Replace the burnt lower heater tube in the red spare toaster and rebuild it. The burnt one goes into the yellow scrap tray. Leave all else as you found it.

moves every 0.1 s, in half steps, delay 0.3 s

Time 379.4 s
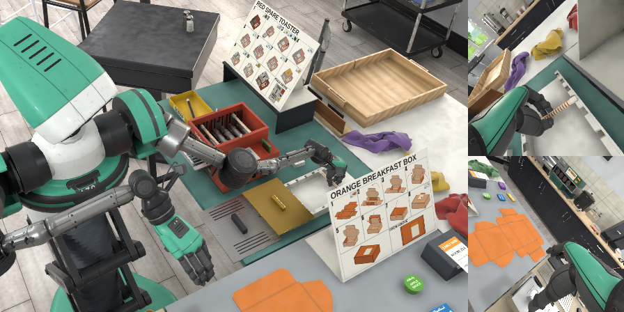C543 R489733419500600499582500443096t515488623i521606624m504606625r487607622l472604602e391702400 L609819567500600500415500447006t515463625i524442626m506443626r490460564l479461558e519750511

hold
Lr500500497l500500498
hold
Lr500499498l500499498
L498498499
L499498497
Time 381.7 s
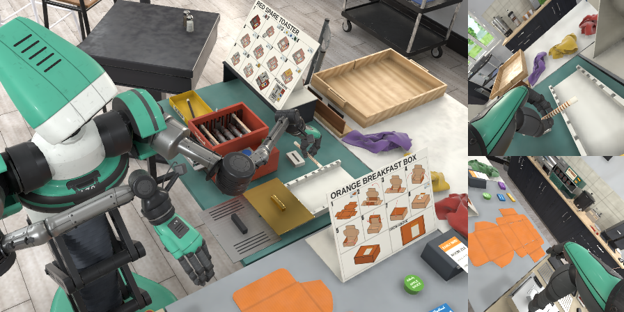C543 R489733419500600499582500443096t515488623i521606624m504606625r487607622l472604602e391702400 L581792578501600500415501447006t515463624i524443626m506443625r490458556l478458551e516741496

L399456540t502488496r500499499
L395472542e513488520
L391484544
L391492544497500501500
L390494546
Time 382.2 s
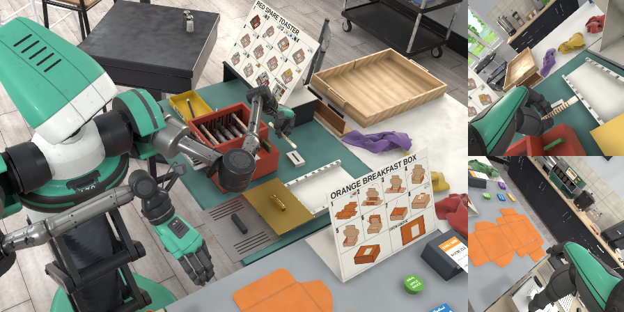C543 R489733419500600499582500443096t515488623i521606624m504606625r487607622l472604602e391702400 L557779587501600499415501447006t516464624i524443626m506443625r490457556l478458551e517737495

L390494546
L392494543
L396494540
L412496534
L431498527498500499500
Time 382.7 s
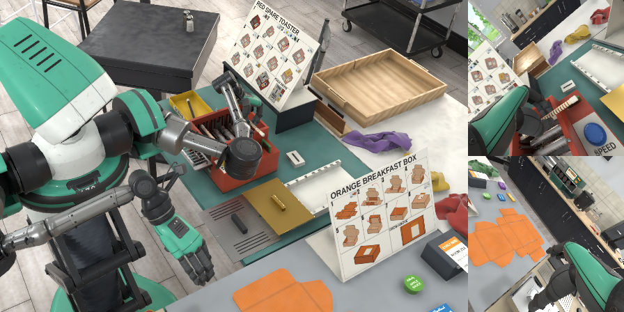C543 R489733419500600499582500443096t515488623i521606624m504606625r487607622l472604602e391702400 L530777598502600498415500447006t516464624i524443626m506443625r490457555l478458551e522736506

L461498516
hold
hold
hold
L500500500
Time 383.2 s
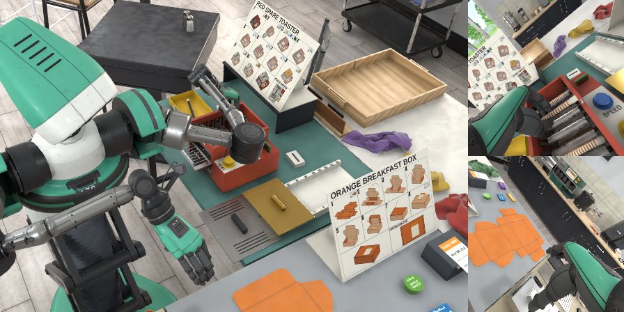C543 R489733420500600499582500443096t515488623i521606624m504606625r487607622l472604602e391702400 L513776604502600497415500447006t516464624i524443626m506443625r490457555l478458551e525735521

hold
L499502502
hold
hold
hold
L499514502493500496500
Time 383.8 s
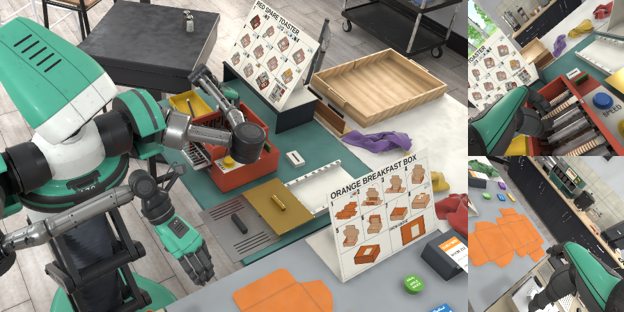C543 R489733419500600499582500443096t515488623i521606624m504606625r487607622l472604602e391702400 L513776604502600497415500447006t516464624i524443626m506443625r490457555l478458551e525735522

L498528503487502491500
L498532503488502492500
L499528502
L498518503
L497510505
L495508504503498502500
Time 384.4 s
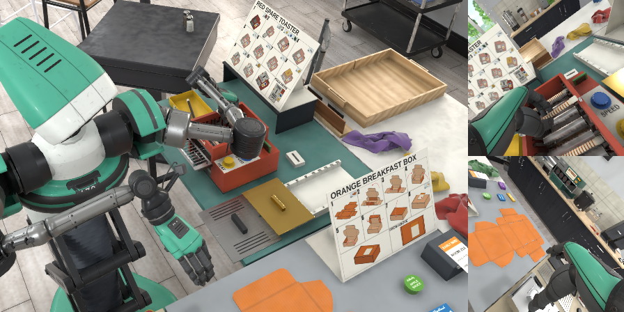C543 R489733420500600499582500443096t515488623i521606624m504606625r487607622l472604602e391702400 L513781605506599491415500448006t516464624i524443626m506443625r490457555l478458551e526734526

L497514501507498504500
L498516499510500506500
L501518498510500506500
L502520497510500506500
L502524497510500506500
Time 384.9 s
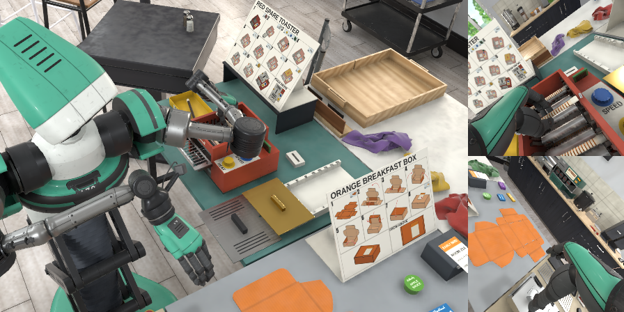C543 R489733419500600499582500443096t515488623i521606624m504606625r487607622l472604602e391702400 L513785605505600492415500447006t516464624i524443626m506443625r490457555l478458551e526734526

L501520498
L501518498
L500516500
L500514500
L500512500
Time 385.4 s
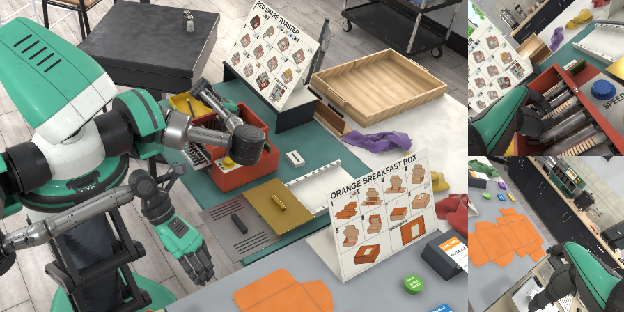C543 R489733419500600499582500443096t515488623i521606624m504606625r487607622l472604602e391702400 L513790605500600500415500447005t516464624i524443626m506443625r490457555l478458551e525736520

L500510500
hold
hold
hold
Lt501494498i499504498m500503499
